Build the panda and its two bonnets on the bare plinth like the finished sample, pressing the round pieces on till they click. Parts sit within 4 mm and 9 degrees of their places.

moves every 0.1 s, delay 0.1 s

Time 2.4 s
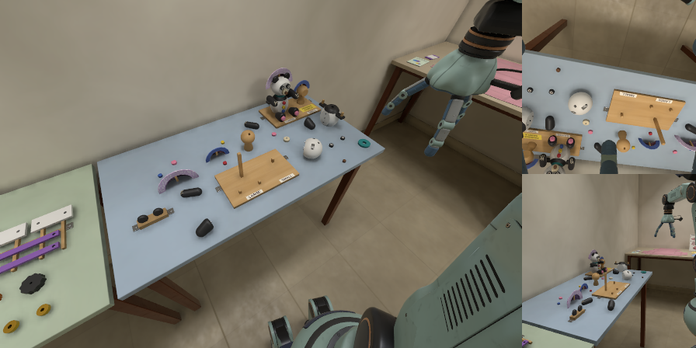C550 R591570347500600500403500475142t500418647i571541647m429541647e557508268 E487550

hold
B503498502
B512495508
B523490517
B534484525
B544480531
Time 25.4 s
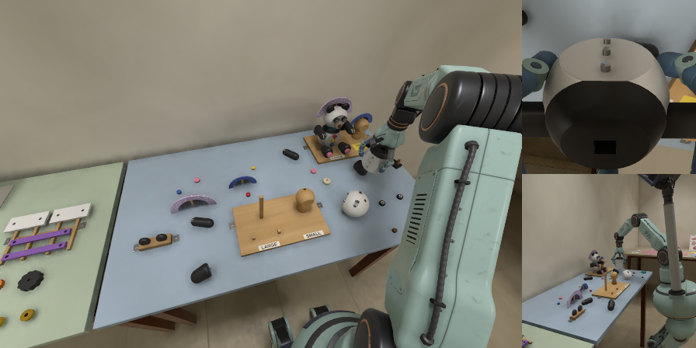C550 R606638388501600500495500600090t500445647i545525647m455525647e577539315 E487550

R451485479499483501500
R451486479498482501500
R451486479499482500500
R451486480499482500500
R451486480499482501500
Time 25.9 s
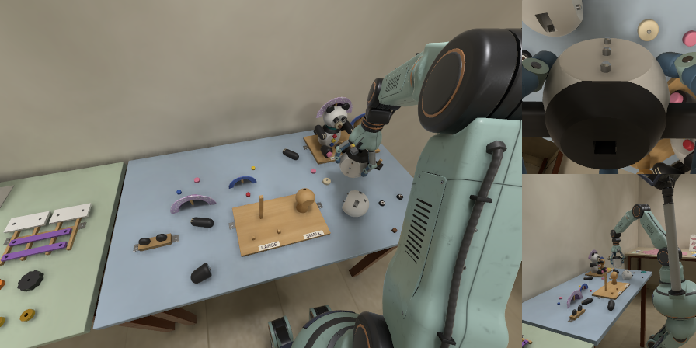C550 R580630375501600499463501593090t500445647i545525647m455525647e562525302 E487550

R451487479499482501500
R451487479499482500500
R451487479500482500500
R451487479500483501500
R451487479499483501500
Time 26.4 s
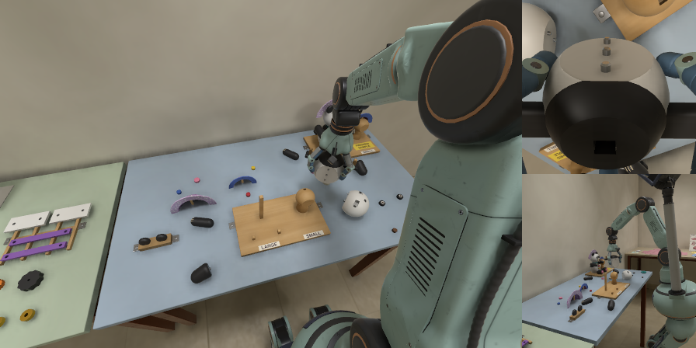C550 R553623363502600500433502574090t500445647i545525647m455525647e552516289 E487550

R450487479499483501500
R450487479500483501500
R451487479500484501500
R451487479500484501500
R451488480500485501500
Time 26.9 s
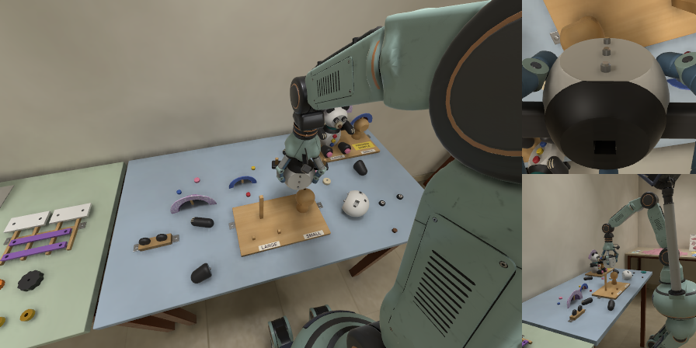C550 R526617351502600500413501549090t500445647i545525647m455525647e546511278 E487550

R452490480500486501500
R456494482500488501500
R468504487500492501500
R480512493500495501500
R491510497
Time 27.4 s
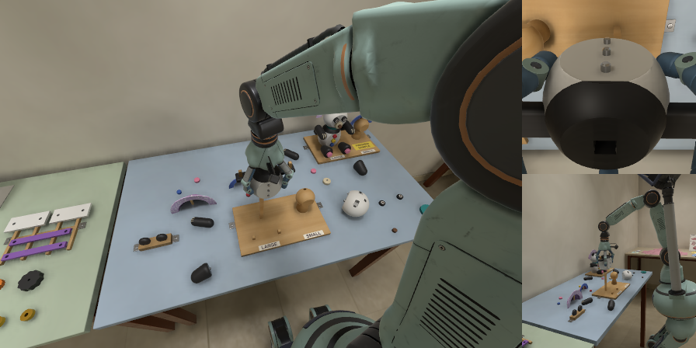C550 R503614340501600502404501527090t500445647i545525647m455525647e543510274 E487550

hold
hold
hold
R501502499499500501500
R501504499
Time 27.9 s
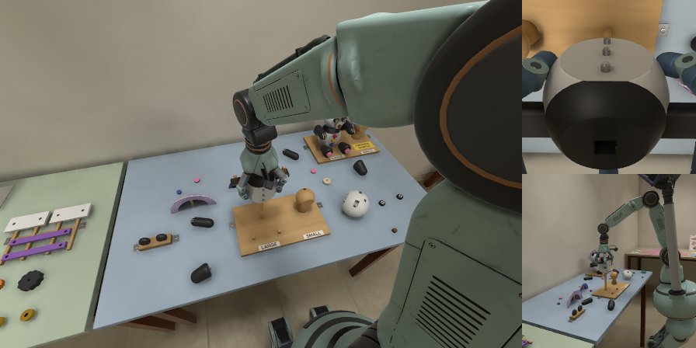C550 R500617339501600501403500525090t500445647i545525647m455525647e541511275 E487550

R502504498
R502504498
R501504499500499500500
R500504500
R500504500
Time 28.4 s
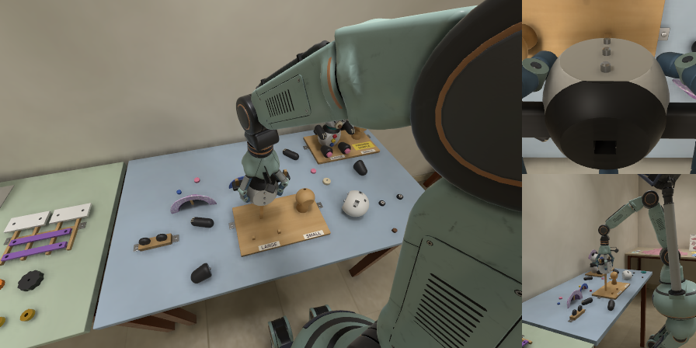C550 R501619338500600500403500525090t500445647i545525647m455525647e541511276 E487550

R500504500
R500503500
R500503500
hold
hold
